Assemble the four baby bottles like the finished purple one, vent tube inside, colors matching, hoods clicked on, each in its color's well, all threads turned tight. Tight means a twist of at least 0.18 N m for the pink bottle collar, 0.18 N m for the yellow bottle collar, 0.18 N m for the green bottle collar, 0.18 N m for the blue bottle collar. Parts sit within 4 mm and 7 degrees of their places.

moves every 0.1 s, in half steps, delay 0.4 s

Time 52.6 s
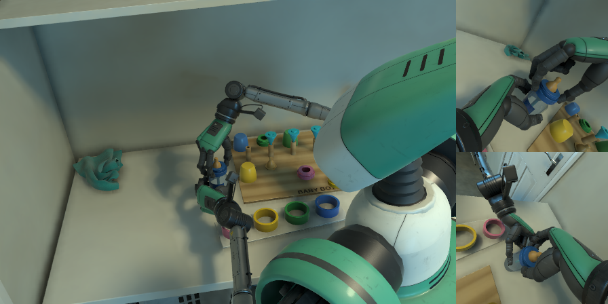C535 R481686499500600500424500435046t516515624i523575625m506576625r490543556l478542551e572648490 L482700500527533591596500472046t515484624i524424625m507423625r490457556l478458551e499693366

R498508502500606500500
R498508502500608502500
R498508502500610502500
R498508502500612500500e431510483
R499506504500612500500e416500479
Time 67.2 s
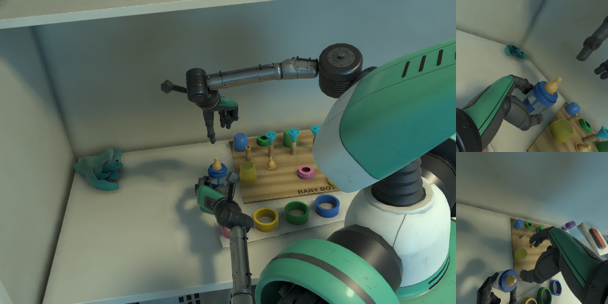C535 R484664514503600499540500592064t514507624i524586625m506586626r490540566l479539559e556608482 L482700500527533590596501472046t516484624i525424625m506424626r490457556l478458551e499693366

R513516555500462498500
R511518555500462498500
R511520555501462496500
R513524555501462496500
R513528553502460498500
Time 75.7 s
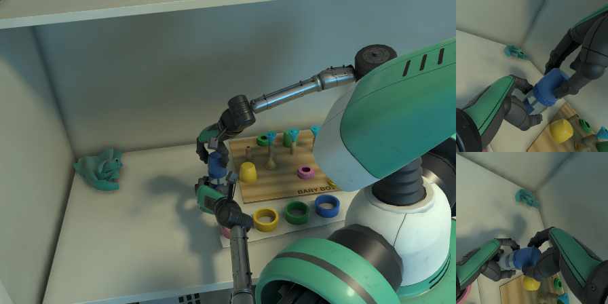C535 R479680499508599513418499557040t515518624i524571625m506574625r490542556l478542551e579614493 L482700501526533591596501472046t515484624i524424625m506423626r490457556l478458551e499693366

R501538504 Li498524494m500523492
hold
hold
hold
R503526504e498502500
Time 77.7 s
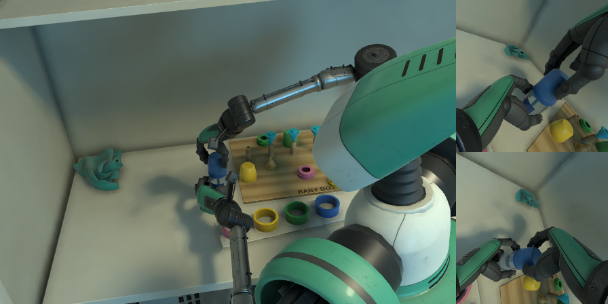C535 R479680499508599513418499557042t514516624i524572626m506575626r490542556l478542551e579614493 L482700500527533590596500472046t515484624i525424626m508423626r490457556l478458551e499693366

Ri499508500m500508500r500499504l501497503
R500504502t501496500m500505500r501497504l500499504
R502504500t500499500m500501500r500499505l500499503
Rt500501500m500499500r500499505
Rr500500504l500500502
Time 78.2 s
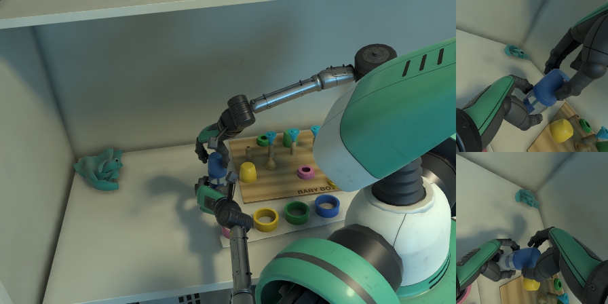C535 R479679499508599513418499557052t514512625i524578626m506580626r490542558l478541552e579614493 L482700500527533590596500472046t515484624i525424626m508423626r490457556l478458551e499693366

R498502502l501500502
Rr500500502
R500488500l501500502 Lt501462488i497520495m498519494
R500466500l500500502 Lt500468491i497517496m499516495
R504454503 Lt499471493i497515497m499515496
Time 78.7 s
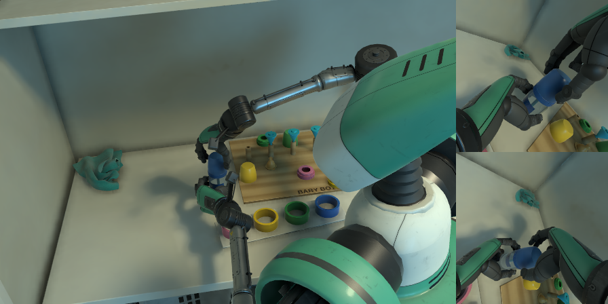C535 R480680499508599513418499557057t515511624i524582626m506583626r490540565l478539556e580614493 L482700500527533590596500472046t516484624i525424626m508423626r490457556l478458551e499693366

R511458509 Lt499474494i498514497m499513496
R530468516498500500500e539490503 Lt499476496i498513498m499512497
R557478531496500503500e565496505 Lt499478496i498512498
R580488542496502503500e590508506 Lt498478496i498511498m499511497
R593494548496502501500e599520503 Lt498479496
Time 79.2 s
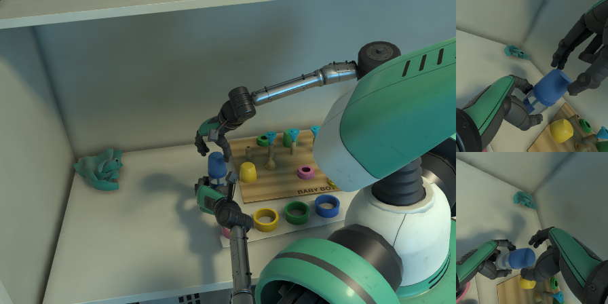C535 R480673499508599513418499557056t515511624i524582626m506583626r490540566l479539559e581613493 L482700500527533591596500472046t516485624i524424626m507423626r490457556l478458551e499693366

R597500550496502501500e598522495 L500500500m499510497
R597504550496502501500 L500484498t498480497m500510498
R597506548496502501500 L512470496500502500500i499510499
R597504548496502503500 L533464492502504500500
R597506548496502503500 L559470486502508498500t503480497
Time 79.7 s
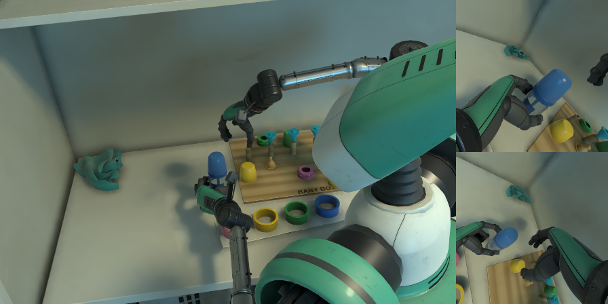C535 R499668509506599510418499557056t515511624i524582626m506583626r490540566l479539559e599613494 L482700501527533590596501472047t516485624i524424625m507423625r490457556l478458551e499693366

R599510547496502501500 L582472481504512497500e512506480
R599512547496502501500 L592472478506516499500t504480497
R597512548496502501500 L598476477506516499500
R597514548496502501500 L600482477504516497500
R597514550496502501500 L600480477504516497500e522512485
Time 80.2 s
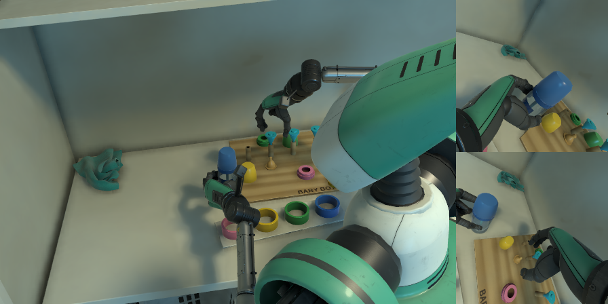C535 R525670522503600507419499559056t515511624i524582626m506583626r490540566l479539559e625623489 L491693498530533589595500468047t513486624i524424626m507423626r490457556l478458551e499694365

R595514550496502503500 L600482477504516497500e518510485
R595514548 L600484477504516497500e522508487
R593516546498502500500e528528468 L600486477506516497500e529508488
R591520544496502501500 L602488476506518497500
R575520536 L600490477504516497500t504480497m499509498
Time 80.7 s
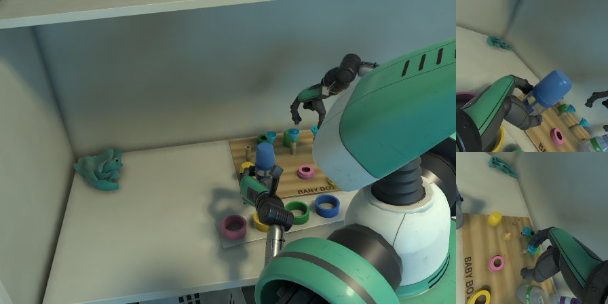C535 R551674535502600503420500560056t515511624i524582626m506583626r490540566l479539559e641632478 L518687492543529585589500455047t514486624i524424626m507423626r490457556l478458551e505697359

R554520525498502500500 L594492479504516497500e526504495
R530514514 L578498482504514497500e502500500
R511506507500500500500 L555504487504510499500e492498503
L531506492e496500501
Le498500500
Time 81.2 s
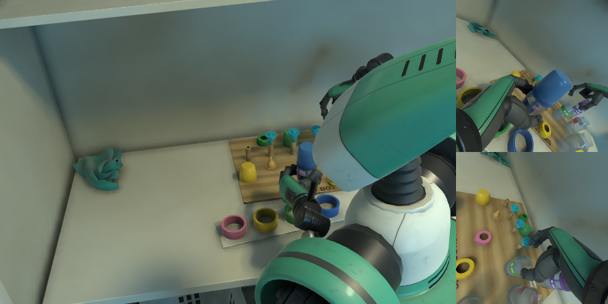C535 R573678546500600500421500561056t515511624i524582626m506583626r490540566l479539559e648638470 L545684485556524579582499443047t515486624i524424626m507423626r490457556l478458551e513700356

L502500500
R500500498 L500500500500502500500
hold
hold
hold
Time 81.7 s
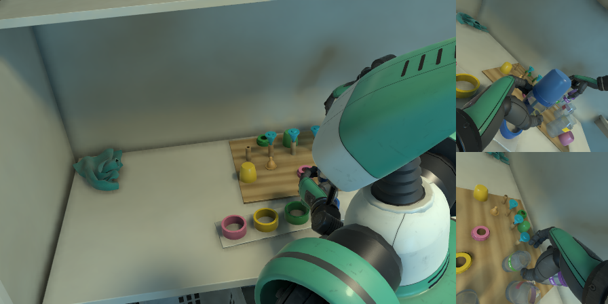C535 R576680547500600500421500561056t515511624i524582626m506583626r490540566l479539559e649639469 L555684482560522577578500438047t516486625i524424626m506423626r490457556l478458551e514700356

hold
R500498500 Lt501480497i499509498
R500496498
hold
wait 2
R500508498 L496510503505498495500
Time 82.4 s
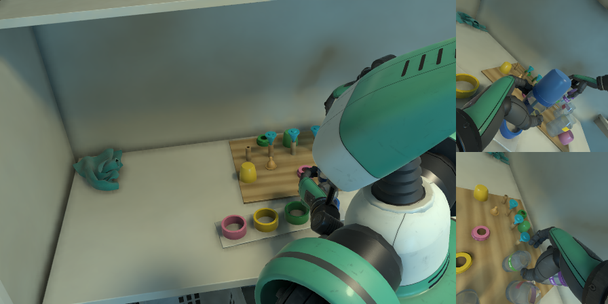C535 R576680547500600500421500561056t515511624i524582626m506583626r490540566l479539559e649639469 L556684482561522576578500437047t516486625i524424626m506423626r490457556l478458551e513700356

R499518496 L496522503511498492500
R499524496 L498528500
R500526498t500503500i500497500m500497500 L502526498504500497500
R500524500t500505500i500495500m500495500 L500522500
R500520500m500495500 L498516500
Rt500504500i500495500m500494500 L496510497
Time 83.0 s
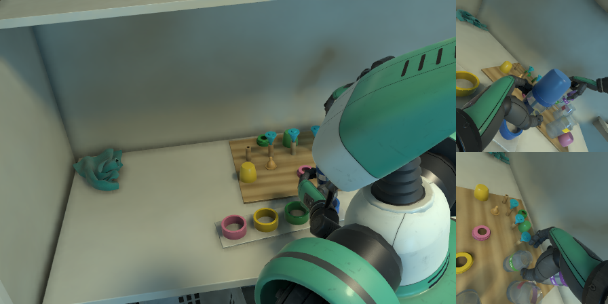C535 R576681547500600500421500561056t515511624i524582626m506583626r490540566l479539559e649639469 L555686483561518577578501438047t516486625i524424625m506423626r490457556l478458551e516700354

Rt500504500i500495500m500494500 L495504493
Rt500504500i500494500m500494500 L495502491498500500500
Rt500504500i500494500m500494500 L493502493
Rt500504500i500494500m500494500 L494502499498500502500
Rt500504500i500494500m500494500 L495502505498500502500
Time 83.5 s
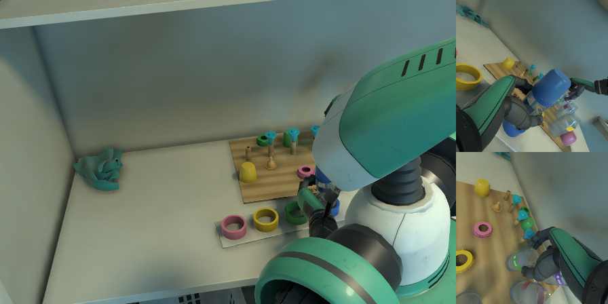C535 R576687546500600500421500561046t515515625i524577626m506577626r490540566l479539559e650639468 L555692482561516577578501438047t516486625i524424625m506423626r490457556l478458551e518701352

Rt500501500i500494500m500499500 L502504502496500503500t499480497
Ri500494500m500500499 L510504497495500505500
Rt500506499i500498499m500496498 L508504501493500507500
Rt501513497i499496498m500493497r500500498l500500498 L504500512489500510500
Rt501515497i499495498m500493498r500500497l501500497 L506504515483500512500e477490537
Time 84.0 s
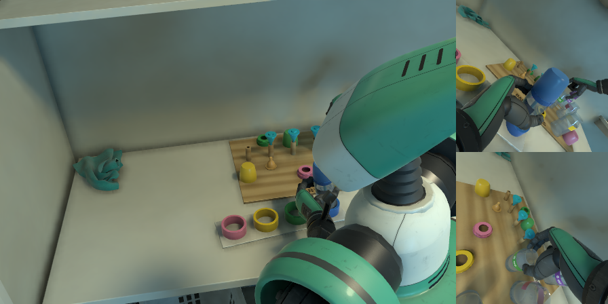C535 R576687546500600500421500561033t515520625i524567626m506569626r490540566l479539559e650639468 L554692481561517577578501438047t517486625i524424625m506424626r490457556l478458551e517701351

L512506515481500513500e471486542
Rm500493498r500500497l501501497 L509506509489500510500
Rt501514497i499494498r500500497
R500500498l500500498
Ri499493498m499492498r500500497l500500498
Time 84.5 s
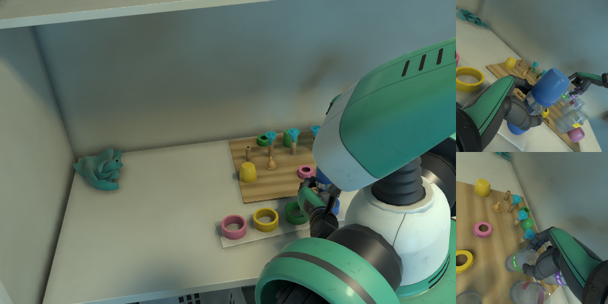C535 R576687546500600500421500561030t515521624i524566625m506568625r490540565l479539558e650639468 L555694483560528575578501438047t516486625i524424625m506424626r490457556l478458551e514700356

Rt501515497l500500498
Rr500501497l500501498
Rl500501498
Rt501516497m500492497r500501498
R500496500l500501499 L500500500
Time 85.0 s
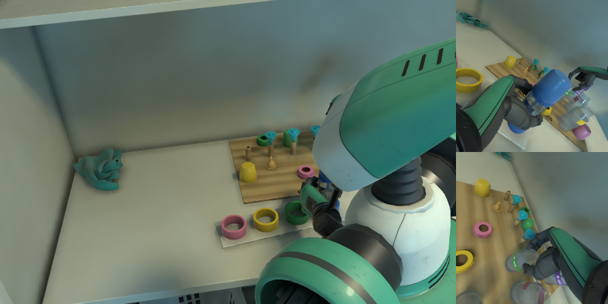C535 R576687546500600500421500561030t515521624i524565625m506568625r490540561l479540554e650639468 L557695484558534574578501438047t515486625i524424625m506424626r490457556l478458551e512699359

R497482496t501517496m500491497r500501499 L500506500
R491464491i499492498e498508500 L500514500t500485498i499507499m500507498
R470458472r499501499 L498516500t500495500i500502500m500502500
R449460450t501518496r499501499 L498516500t500501500i500499500m500499500
R431470435 Lt500501500i500499500
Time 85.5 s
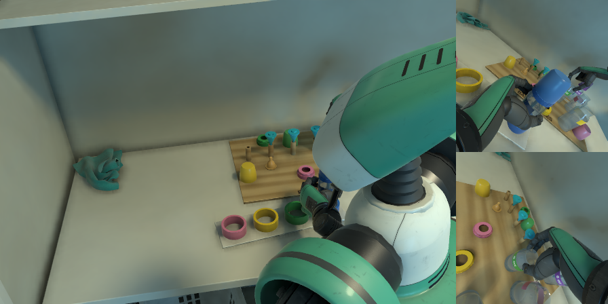C535 R576686546500600500421500561030t516521624i524565625m506567625r490541557l478541551e650639468 L557695484558534574578501438047t515486625i524424625m506424626r490457556l478458551e512699359

R420478430500498500500 Lt500501500i500498500m500498500
R414486429 Lt499502500i500497500m500497500
R412490433500498500500 L497500496t499505500i500494500m500493500r500501501l500501501
R409492435 L485498480t499508500i500491500m500491500r500500503
R405496440498498502500 L471496462t500504500r500501504l501502505e467506466
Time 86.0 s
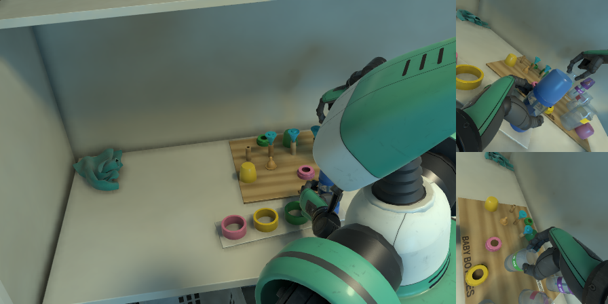C535 R564677535500600500421500561030t516522624i524565625m506567625r490542556l478542551e650639469 L557698484558534574578501438051t516488625i524423625m506422626r490457556l478458551e513699358

R402498442498496502500 L457496447r500503505l501501504e453504452
R400500447 L452494442r500502506l501502504
R399500453500498500500 L459494449r500500504l500501505
R397502457500498500500e414458550 L471496462r500499503
R396504461e405456545 L483498480r500500502l500500502
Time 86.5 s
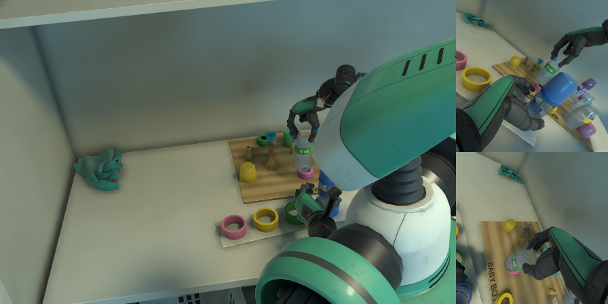C535 R540675518500600500420500560030t516522624i524565625m506567625r490542556l478542551e642632477 L552698479558534574578501438067t515495625i524413626m506413626r490458559l478460554e510700354

R397506465500498502500e400460534 Ll500500501
R395508470e395466526 Lt500499500
R394508476502498502500e390472519 L500500500
R396510479
R403512483500498502500
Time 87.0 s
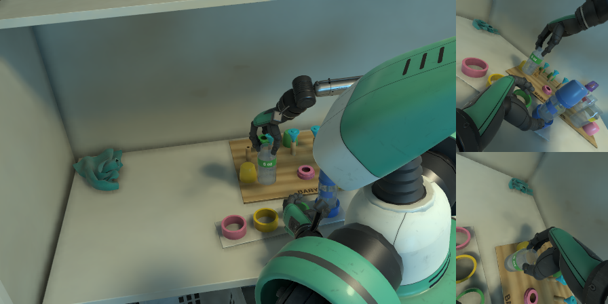C535 R512676506501600500419501558030t516522624i524565625m506567625r490542556l478542551e620622490 L544697469558534574578501438067t515494625i524413625m506412626r490459565l478461559e502699342

R426514488
R453514494
R478508499
hold
hold
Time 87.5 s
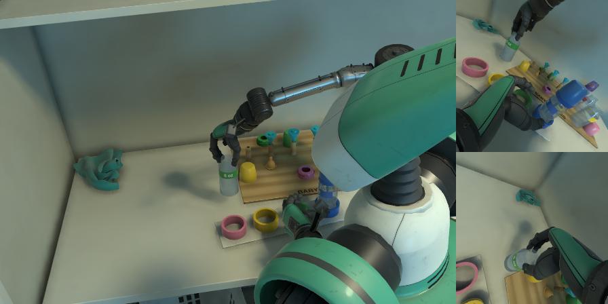C535 R485680500500600500418500557030t516522624i524565625m506567625r490542556l478542551e592616495 L544697469558534574578501438066t515494625i524413625m506412626r490459566l478461560e501699342

hold
hold
R498506502504498497500
R496514503506498497500
R498524500506500497500
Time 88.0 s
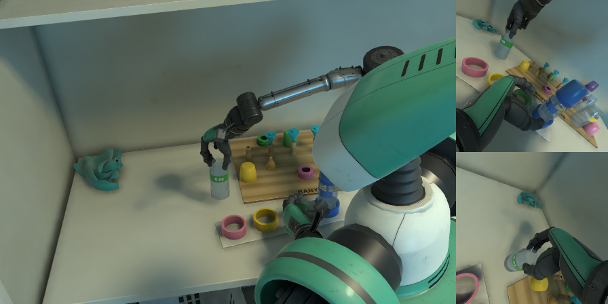C535 R481681499500600500418500557030t516522624i524565625m506567625r490542556l478542551e585616494 L544697469558534574578501438066t515494625i524413625m506412626r490459566l478461560e501699342

R500530500t500513497i499494498m500492497
R500530498t500505499i500498499m500497499e490504499
R500522500t500499500i500501500m500501500
R500510500t500499500i500502500m500502500
Rt500499500i500502500m500502500
Rt500498500i500502500m500502500
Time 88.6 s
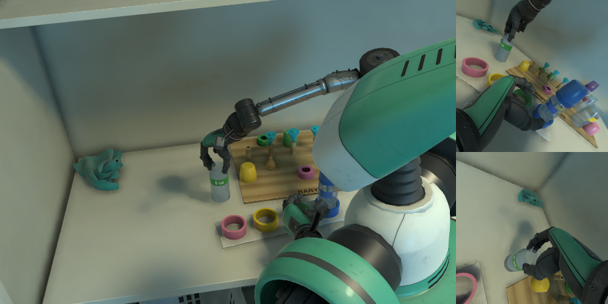C535 R480686500502600503417499556030t515521624i524565625m506567625r490542556l478542551e583618494 L544697469558534574578501438066t515494625i524413625m506412626r490459566l478461560e501699342

Rt500495500i500507500m500507500r500499501l500499501
Rt500494500i500510500m500509500r500497503l501498503
Rt500497500m500507500r500499506l501498505
Rr500499505
R500492500t500499500i500504500m500502500 L496496501t500504500i500496500m500496500
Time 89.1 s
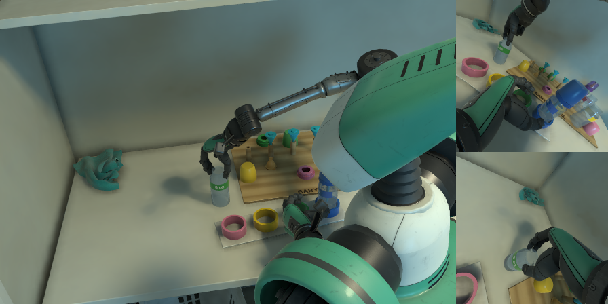C535 R480689499502600503417499556035t515519624i524568625m506570625r490542556l478542551e582618494 L544697469558534574578501438066t515494625i524413625m506412626r490459566l478461560e501700343

R502478502m500502500r500500502l500500502 L482490502500498500500
R509468509r500500502 L460486505500494500500
R527472523r500500502l500500502 L437488508500490500500e476490501
R548482540498500500500r500500502l500500502 L417492513500486500500e472488500
R566488558r500500502 L407494516500484500500e472490500
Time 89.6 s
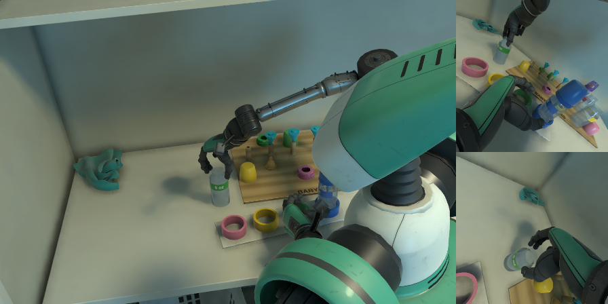C535 R480689500502600503417499556049t515514624i524578625m506579626r490540562l479539556e582618494 L544697469558534574578501438068t515494625i524412626m506412626r490459566l478461560e501700343

R576492571 L405498517500482500500e474490501
R580494574498502500500 L403498517500482500500e476490503
R582494574l501500501 L401500517500484500500
R582498572 L401502515500484500500
R580498572 L403504515500482500500
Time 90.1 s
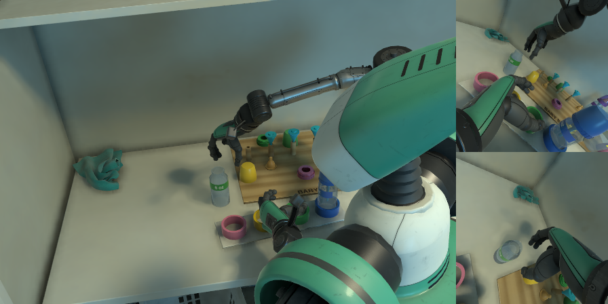C535 R490683508501600503417499556052t515513624i524580625m506580626r490540565l478539559e594617495 L526695472551534579584500446074t515498625i524409626m507409626r490459566l478461560e495697343

R582502572498502500500 L403506515500482500500e483492510
R582502574 L407508516500484500500e481490513
R580502574 L411510516500484500500e486492514
R578504572 L425512512500486500500e494494513
R576508569 L444514507500490500500e497498510
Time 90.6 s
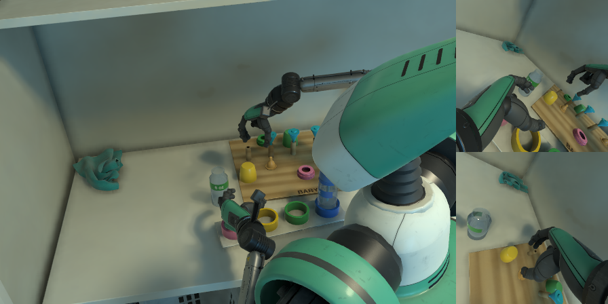C535 R511682527501600502418500557052t515513624i524580625m506580626r490540566l479539560e613622493 L499695477538534586591500459074t515498625i524409626m507409626r490459566l478461560e489695344

R568510560498500500500 L468514504500494500500e501500506
R550514542 L486508502
R530512526
R511506511 L500500500
hold
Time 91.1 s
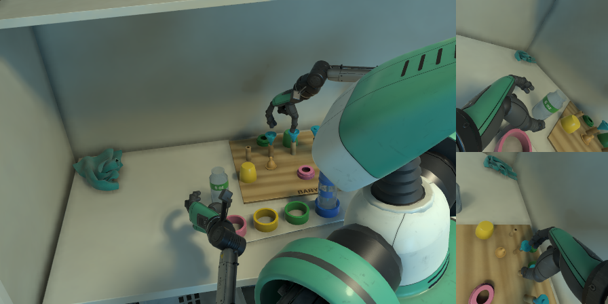C535 R532683547500600501418500558052t515513624i524580625m506580626r490540566l479539560e624625489 L478698481527534590596500471074t515498625i524409626m507409626r490459566l478461560e486693347

R500500500
R500500500
hold
hold
R499508496500502500500
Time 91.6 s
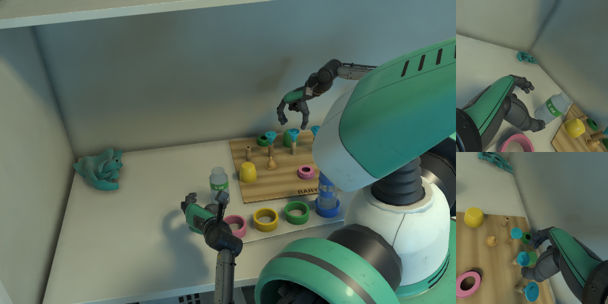C535 R540685553500600500418500558052t515513624i524580625m506580626r490540566l479539560e626627488 L476700481526534590596500472074t515498625i524409626m506409626r490459566l478461560e486693347

R499518494
R499526496
R500526500t500503500i500497500m500497500
R500524500t500508500i500491500m500491500
R500520500t500512500i500488500m500488500
R500512500t500502500i500499500m500499500
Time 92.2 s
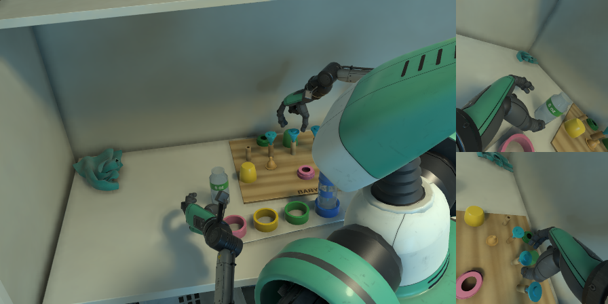C535 R540688553500600500419500559052t515513624i524580625m506580626r490540566l479539560e626627488 L476700481526534590596500472074t515498625i524409626m507409626r490459566l478461560e486693347

Rt500506499i499498500m500497499r500500499l500500499
Rt500498500i500496500r500501500
Rt500503500i500497500r500500499
Rt500506499i500497499m500496499r500500498l500500498
Rt501511498i499497499m500495499r500500497l501500497
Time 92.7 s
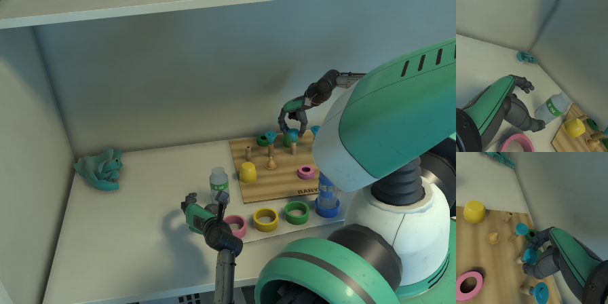C535 R540693553500600500419500559036t515521624i524573625m506573626r490540566l479539560e625628489 L476700481526534590596500472074t515498625i524409626m507409626r490459566l478461560e486693347

Rr500500497
Rt500510498i499495499m500493498r500500497l501501498
Rr500500497l500500498
Rl500500498
R500496500t500506499i500497500m500495500r500500497l500500498 L502500502
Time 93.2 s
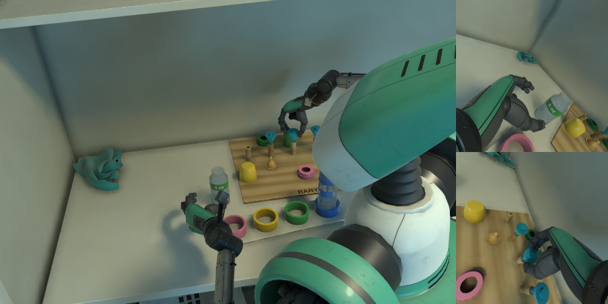C535 R540693553500600500419500559030t515524624i523569625m506570625r490540563l479539557e625628489 L476700481526534590596500472074t515498625i524409626m507409626r490459566l478461560e486693347

R500474498m500495499l500501498 L507500519
R500448498t500507499r500501497l500501498 L511502539
R500422500i500497500m500495499l500501498 L515502550
R498408498t500505499i500498500m500496499 L515502550
R484408484t500503500i500499500m500497500r500502499l500501499e498482502 L514500547
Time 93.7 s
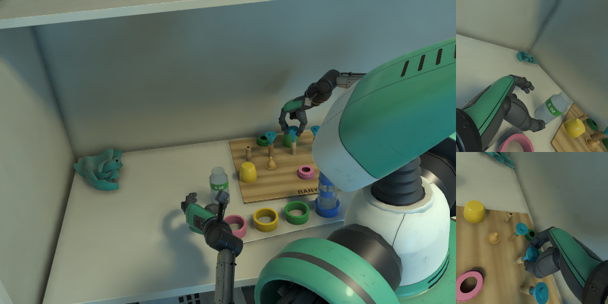C535 R540692553500600500419500559021t515529623i523565624m506566625r490540559l479540554e625628489 L476700482526534590596500472074t515498625i524409626m506409626r490459566l478461560e486693347

R466420468t500501500i500501500r500502500l500500501e490476503 L511500541t500499500i500502500m500502500e512490543
R445434451t500499500m500498500r500501502l501500502 L511500537t500497500i500504500m500505500e509492537
R429450437m500499499r500499503l501499503 L510502531500500498500i500504500e508494533
R420464430t500499500i500501500r500499504l501499503 L507498519t500497500i500505500m500505500
R418472428500498500500t500501500i500499500m500498500l500499503 Lt500497500i500505500m500505500
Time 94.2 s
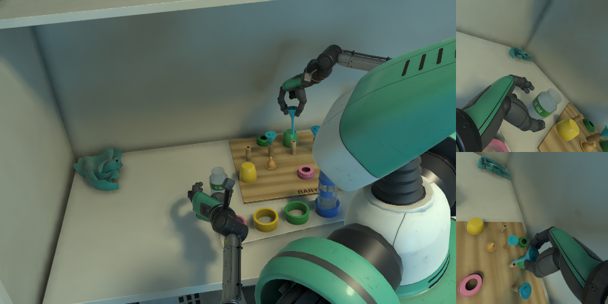C535 R537671551500600500419500559021t515529624i523564625m507565625r490542557l478541551e627625488 L480700495526534590596500472074t515498625i524409626m507409626r490459566l478461560e491692359

R417480424r500499503 Lt500497500i500505500m500505500
R417484424i500499500l500500502 Lt500497500i500505500m500506500
R417490424t500501500e447468509 Lt500497500i500505500m500506500
R417494424500498500500r500500501 Lt500496500i500505500m500506500
R418498426 Li500505500m500506499
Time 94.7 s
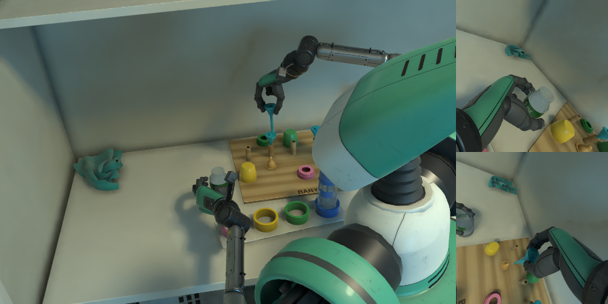C535 R518660533500600500419500558023t515527624i523565625m507565625r490541561l479540556e619619491 L481700500527534590596500472063t515494625i524416625m506416626r490459566l478461560e492691366

R418502426l500499501 L500498500t500496500i500505500m500506500
R420506428498498502500t500501500r500500501e427476500 Lt500501500i500505500m500501500
R427508433 Li500505500
R445512449 Lt500491499i500504499m500505498
R463514465 Lt502471495i499510497m499514495r500500498l501499498
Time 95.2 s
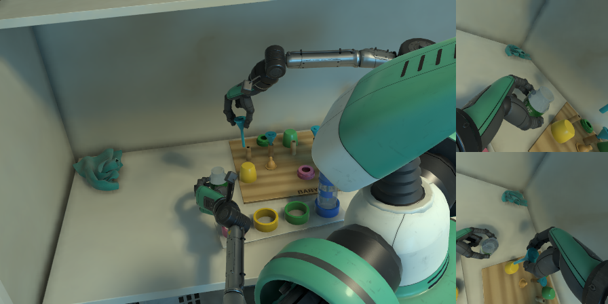C535 R496659513501600500418500557022t515527624i523564625m507564626r490541563l479540557e603612493 L481700500527534590596500472051t515490625i524424626m506424626r490459566l478461560e492691366

R482510484i500501500m500499499 Lt504456488i498518495m499520492r500500497
Lt504454486i498521494m499522492l501499497
Lt504454485i498523494m499524491r500500497
Lr500500497l501500498
Ll500500498
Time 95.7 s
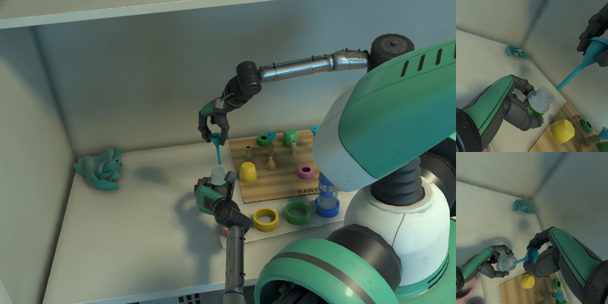C535 R481662499500600500418500557023t515527625i523564625m507564626r490540564l478539558e587608493 L481700500527534590596500472047t515488624i524427625m506427625r490459565l479461559e492691366

Lr500500497l500500498
hold
Li497522493r500499497l500499498
R502498500502500500500
R500500498508500501500
R497500496515500504500 Lr499499498l500499498
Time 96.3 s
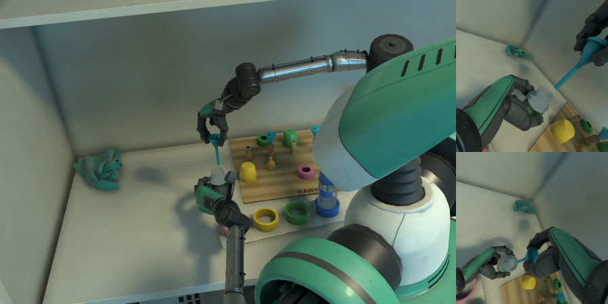C535 R480662499500600500418500557023t515527625i523565625m507564625r490540564l478539558e587609493 L481700500527534590596500472045t516487624i524428625m505427625r490459560l479460554e492691366

R497500494515500506500
R499502494515500506500
R499520496
R500542500
R500564500e490516503 Lt503454484r500499500
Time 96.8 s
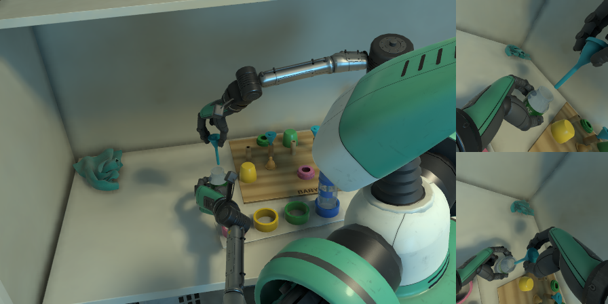C535 R480662499498600507418495556023t515527625i523565625m507564625r490540564l478539558e587608493 L481700500527534590596500472045t516487624i524428625m505427625r490458557l478459552e492691366

R500576500
R500572500
R500562500
R500544500t500501500m499500500
R500528498t500499500m500501500
